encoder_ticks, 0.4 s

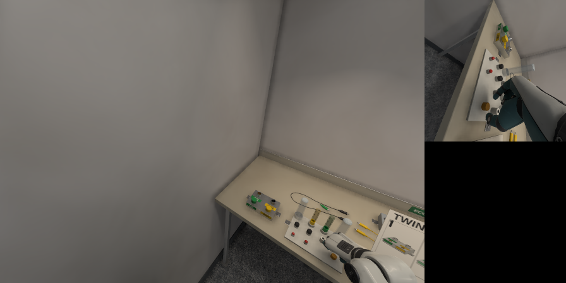R joints -5 37 103 34 -51 -37, 460 -419 44, 27 -37 -89, 80 59 0, 20, tips 15 23 124, 15 71 125, 7 44 74, -10 40 66, -21 39 59. Torso joints 439. Base. Camera 81 7 719, 87 12 -49, 14 -99 0
1996,2466,3222,2437,1468,1626,20,15,23,124,15,71,125,7,44,74,-10,40,66,-21,39,59,439,0,0,2048

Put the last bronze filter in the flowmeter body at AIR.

2006,2443,3182,2437,1489,1592,19,15,22,124,15,72,125,7,44,73,-10,40,66,-21,39,59,439,0,0,2048
